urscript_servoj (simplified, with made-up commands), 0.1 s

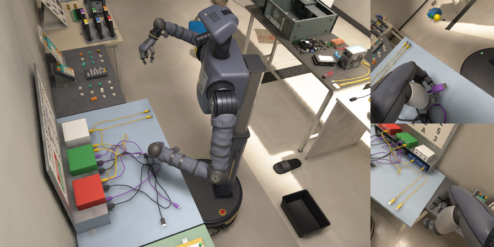R joints -23 53 41 121 87 -84 -13, 366 -397 289, -7 18 -98, 90 43 1, 12, tips 15 27 125, 15 66 126, 6 43 74, -10 40 66, -21 39 59. L joints 0 28 -25 108 60 -82 -64, 325 121 42, -6 1 -100, 8 100 0, 2, tips 15 -35 124, 16 -59 125, 7 -44 66, -10 -41 58, -21 -40 53. Torso joints 820. Base. Camera 391 1131 1423, -12 -66 -74, -99 12 5
right: servoj([-0.3973, 0.9318, 0.7199, 2.1202, 1.5112, -1.4600, -0.2209])
right: rq_move(222)
right: set_thumb([0.015, 0.027, 0.125])
right: set_index([0.015, 0.066, 0.126])
right: set_middle([0.006, 0.043, 0.074])
right: set_ring([-0.010, 0.040, 0.066])
right: set_little([-0.021, 0.039, 0.059])
left: servoj([-0.0002, 0.4836, -0.4325, 1.8918, 1.0434, -1.4352, -1.1168])
left: rq_move(251)
left: set_thumb([0.015, -0.035, 0.124])
left: set_index([0.016, -0.059, 0.125])
left: set_middle([0.007, -0.044, 0.066])
left: set_ring([-0.010, -0.041, 0.058])
left: set_little([-0.021, -0.040, 0.053])
set_torso([0.820])
set_base([0.000, 0.000, 0.0000])

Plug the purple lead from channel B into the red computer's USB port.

right: servoj([-0.3981, 0.9307, 0.7204, 2.1199, 1.5113, -1.4601, -0.2220])
right: rq_move(223)
right: set_index([0.014, 0.067, 0.126])
right: set_middle([0.006, 0.044, 0.074])
left: servoj([0.0010, 0.4852, -0.4318, 1.8946, 1.0454, -1.4391, -1.1137])
left: rq_move(255)
left: set_thumb([0.019, -0.065, 0.110])
left: set_index([0.022, -0.029, 0.109])
left: set_middle([0.007, -0.044, 0.064])
left: set_ring([-0.010, -0.042, 0.057])
left: set_little([-0.021, -0.041, 0.051])
set_base([0.000, 0.000, -0.0007])
